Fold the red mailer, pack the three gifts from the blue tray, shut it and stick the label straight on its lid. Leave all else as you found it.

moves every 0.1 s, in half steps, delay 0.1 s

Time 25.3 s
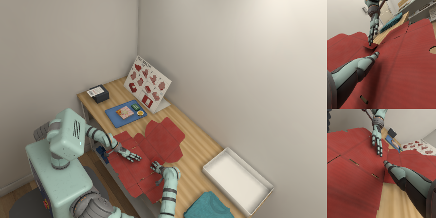C545 R526798405498600498461501592024t547587562i522620582m504627587e524761315 L475809433516597482402517504025t546413563i522379582m503371585e378768470

R503514508m499500501
R500506504 Lm497520516
R500500500m499500501
R500492496m499501499
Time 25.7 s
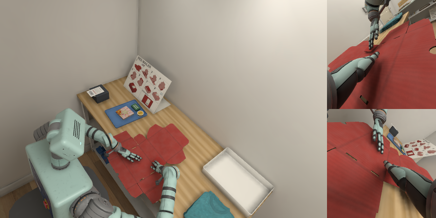C545 R527801408500600499460501592024t547587562i522620582m504628586e523762317 L475809432516597482402517504025t546413563i522379582m503371585e378768470

R503478486498502504500
R505466475501502508500m500500501 Lm497519516
R510460465501502510500m500500499
R518462458501504510500m500499501
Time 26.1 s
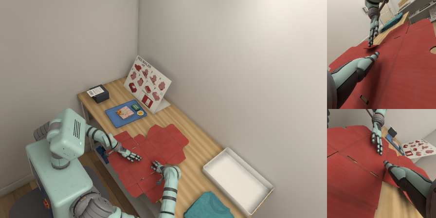C545 R527798405497600499461500592025t547587562i522620582m503630585e524760314 L475809433516597482402517504024t546413563i522379582m504371586e378768470

R524474457501504512500
R528486461501504512500m500499500
R525492469501502508500
R518498478501502506500m500499500
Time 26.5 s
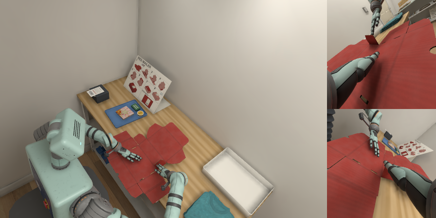C545 R532792396489599501464495593023t547587562i522620582m503626589e525756306 L475809433516597482401517504025t546413563i522379582m504371585e378768470

R511498489m500504495
Lm496520517
hold
hold
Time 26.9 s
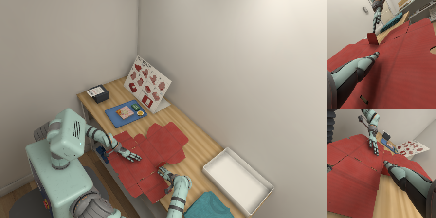C545 R535792393486599501465494593023t547587562i522620582m503625590e525755304 L475809433516597482401517504025t546413563i522379582m504371585e378768470

hold
Rm500499500
R500500502m500502497
hold
hold
